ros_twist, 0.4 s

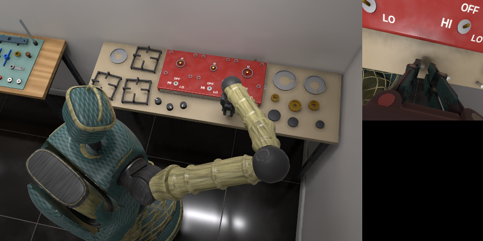R 597 -237 882, 0 0 -100, 38 -93 0, 20. Base. Camera -60 -636 2482, 27 31 -91, 63 -77 -8

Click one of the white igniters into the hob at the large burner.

twist: {linear: {x: 0.000, y: 0.003, z: -0.078}, angular: {x: 0.00, y: 0.00, z: 0.00}}
gripper: {position: 0.020}
cmd_vel: {linear: {x: 0.000, y: 0.000}, angular: {z: 0.000}}
